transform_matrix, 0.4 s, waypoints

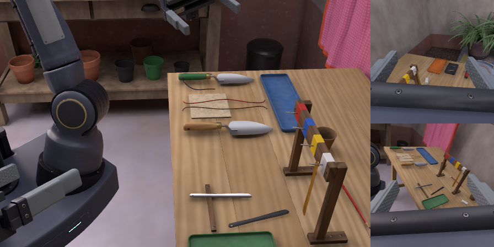R 392 -78 427, -14 97 -21, 91 21 35, 110. L 276 400 453, 94 -32 -10, -34 -92 -19, 110. Camera 760 -226 773, -53 60 -60, 75 66 0
right matrix: -0.382 0.914 -0.139 0.392 0.147 0.208 0.967 -0.078 0.912 0.349 -0.213 0.427; gripper: 0.110
left matrix: 0.034 -0.338 0.940 0.276 -0.212 -0.922 -0.324 0.400 0.977 -0.188 -0.103 0.453; gripper: 0.110

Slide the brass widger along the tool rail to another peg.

right matrix: -0.382 0.914 -0.139 0.393 0.146 0.208 0.967 -0.078 0.913 0.349 -0.213 0.427
left matrix: 0.197 -0.022 0.980 0.427 0.113 -0.993 -0.045 0.430 0.974 0.120 -0.193 0.429
